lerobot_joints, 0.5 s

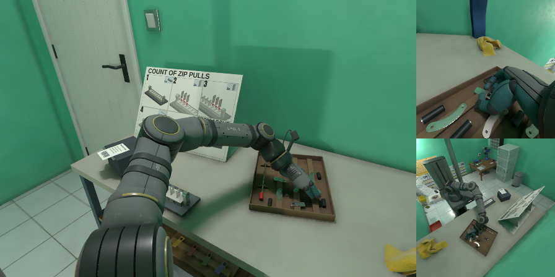R joints -41 77 -64 73 14 62 145, 569 -112 9, 43 -42 -80, -69 -72 0, 5, tips 16 27 90, 15 51 91, 5 37 62. Torso joints 505. Base. Camera -45 -219 507, 70 53 -48, 58 -81 -5
{"j1.pos": -41.2, "j2.pos": 77.4, "j3.pos": -63.8, "j4.pos": 73.4, "j5.pos": 14.0, "j6.pos": 61.9, "j7.pos": 145.4, "grip.pos": 6, "thumb_x.pos": 15.6, "thumb_y.pos": 26.7, "thumb_z.pos": 90.5, "index_x.pos": 15.1, "index_y.pos": 50.8, "index_z.pos": 91.4, "middle_x.pos": 4.8, "middle_y.pos": 36.9, "middle_z.pos": 62.4, "t1.pos": 504.6, "forward.pos": 0.0, "left.pos": 0.0, "turn_left.pos": 0.0}

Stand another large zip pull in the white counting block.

{"j1.pos": -41.5, "j2.pos": 76.1, "j3.pos": -64.4, "j4.pos": 73.9, "j5.pos": 13.6, "j6.pos": 62.4, "j7.pos": 144.6, "grip.pos": 0, "thumb_x.pos": 15.4, "thumb_y.pos": 31.7, "thumb_z.pos": 87.9, "index_x.pos": 16.1, "index_y.pos": 44.1, "index_z.pos": 88.9, "middle_x.pos": 4.8, "middle_y.pos": 36.9, "middle_z.pos": 59.4, "t1.pos": 504.5, "forward.pos": 0.0, "left.pos": 0.0, "turn_left.pos": 0.0}
